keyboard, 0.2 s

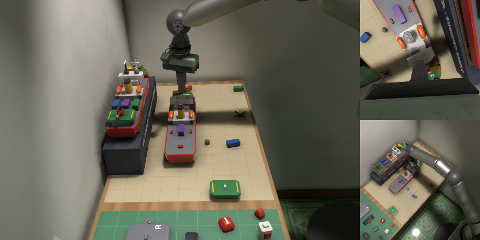R -22 507 961, -1 100 0, -91 -1 41, 0. Camera 649, -3 55 83, 100 6 0

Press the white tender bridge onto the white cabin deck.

> f10 q6
